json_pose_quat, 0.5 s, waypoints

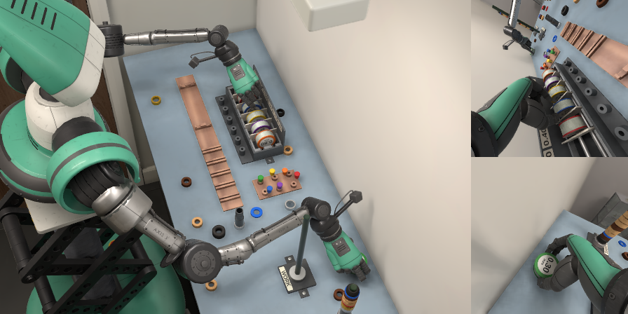R 594 -510 19, 35 -2 -93, -4 -100 0, 52, tips 15 9 125, 24 75 125, 6 76 125, -9 41 58, -21 41 52. L 587 68 95, 40 -8 -91, 17 99 -1, 17, tips 16 -24 125, 16 -68 126, 7 -44 67, -10 -41 60, -22 -40 54. Base. Camera -47 -1054 1540, 27 53 -80, 89 -46 0
{"right": {"position": [0.594, -0.510, 0.019], "rotation": [0.006, 0.983, -0.019, 0.181], "gripper": 0.052, "thumb": [0.015, 0.009, 0.125], "index": [0.024, 0.075, 0.125], "middle": [0.006, 0.076, 0.125], "ring": [-0.009, 0.041, 0.058], "little": [-0.021, 0.041, 0.052]}, "left": {"position": [0.587, 0.068, 0.095], "rotation": [0.206, 0.083, 0.975, -0.022], "gripper": 0.017, "thumb": [0.016, -0.024, 0.125], "index": [0.016, -0.068, 0.126], "middle": [0.007, -0.044, 0.067], "ring": [-0.010, -0.041, 0.060], "little": [-0.022, -0.040, 0.054]}, "base": [0.000, 0.000, 0.000]}

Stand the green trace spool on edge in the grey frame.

{"right": {"position": [0.594, -0.510, 0.020], "gripper": 0.037, "thumb": [0.016, 0.025, 0.123], "index": [0.023, 0.069, 0.124], "middle": [0.006, 0.067, 0.123], "ring": [-0.010, 0.043, 0.055], "little": [-0.021, 0.041, 0.051]}, "left": {"position": [0.572, 0.071, 0.124], "rotation": [0.205, 0.083, 0.975, -0.022], "gripper": 0.016, "middle": [0.007, -0.044, 0.074], "ring": [-0.010, -0.041, 0.064], "little": [-0.022, -0.040, 0.057]}}
